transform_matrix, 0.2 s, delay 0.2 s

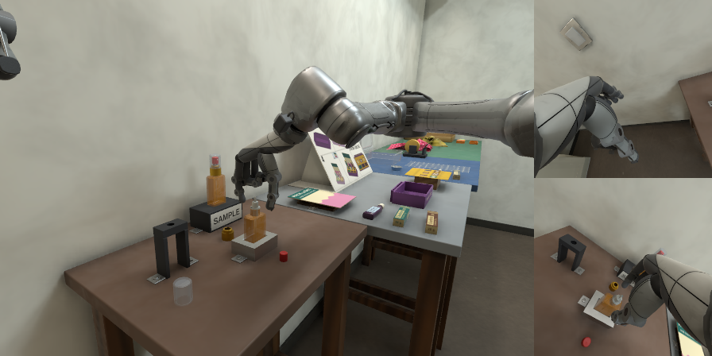R 582 -346 108, 3 0 -100, 91 -42 3, 34, tips 13 15 134, 16 83 135, 6 47 79, -11 44 71. L 690 53 319, 0 0 -100, -100 0 0, 104, tips 9 10 133, 25 -112 135, 6 -113 135, -11 -113 131. Camera 446 204 292, 19 -95 -24, -98 -20 1
right matrix: 0.415 0.909 0.032 0.582 0.910 -0.415 -0.001 -0.346 0.013 0.030 -0.999 0.108; gripper: 0.034; thumb: 0.013 0.015 0.134; index: 0.016 0.083 0.135; middle: 0.006 0.047 0.079; ring: -0.011 0.044 0.071
left matrix: 0.001 -1.000 -0.002 0.690 -1.000 -0.001 0.002 0.053 -0.002 0.002 -1.000 0.319; gripper: 0.104; thumb: 0.009 0.010 0.133; index: 0.025 -0.112 0.135; middle: 0.006 -0.113 0.135; ring: -0.011 -0.113 0.131

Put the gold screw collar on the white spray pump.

right matrix: 0.391 0.920 0.031 0.583 0.920 -0.391 0.001 -0.346 0.013 0.028 -1.000 0.115; thumb: 0.013 0.017 0.134; index: 0.016 0.085 0.135; middle: 0.007 0.047 0.080; ring: -0.011 0.044 0.070
left matrix: 0.002 -1.000 -0.002 0.690 -1.000 -0.002 0.002 0.053 -0.002 0.002 -1.000 0.319
